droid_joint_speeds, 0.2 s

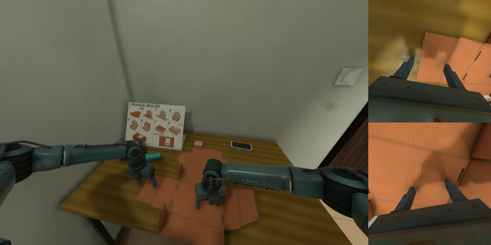R joints 75 18 -103 92 -105 74 -121, 418 -30 15, 0 0 -100, 32 -95 0, 75. L joints 77 54 -103 94 89 -63 33, 452 259 24, -2 -17 -99, -10 -98 17, 75. Torso joints 398. Base. Head 11 29. Camera 117 16 572, 86 16 -49, 18 -98 0

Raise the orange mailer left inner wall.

[0.00, 0.00, 0.00, 0.00, 0.00, 0.00, 0.00, 0.32, 0.02, -0.05, -0.03, 0.03, -0.09, -0.04, 0.12, 0.32, 0.000, 0.000, 0.000, 0.00, 0.00, 0.00]
